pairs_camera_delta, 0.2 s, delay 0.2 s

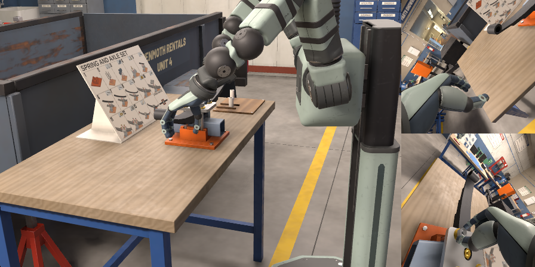R 3 -104 1593, 0 95 33, -80 20 -56, 9, tips 12 24 105, 13 54 105, 6 38 53, -8 36 47. L -37 -2 1164, 3 94 34, 94 9 -33, 40, tips 37 -22 103, 17 -75 105, 6 -75 107, -11 -74 102. Base. Camera 1388, -3 -94 -34

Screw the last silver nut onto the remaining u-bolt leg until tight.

R: position x=-1 y=-4 z=+0 rotation rx=-1.6 ry=-37.2 rz=-13.8 grip=+7 thumb thumb_x=+0 thumb_y=-6 thumb_z=+0 index index_x=+0 index_y=+5 index_z=+0 middle middle_x=+0 middle_y=+0 middle_z=+1 ring ring_x=+0 ring_y=+0 ring_z=+2 | L: position x=+0 y=+0 z=+1 rotation rx=-0.1 ry=+0.0 rz=+0.0 grip=-1 thumb thumb_x=+0 thumb_y=+0 thumb_z=+0 index index_x=+0 index_y=+1 index_z=+0 middle middle_x=+0 middle_y=+1 middle_z=+0 ring ring_x=+0 ring_y=-1 ring_z=+0 | base forward=+0 left=+0 turn_left=+0.0
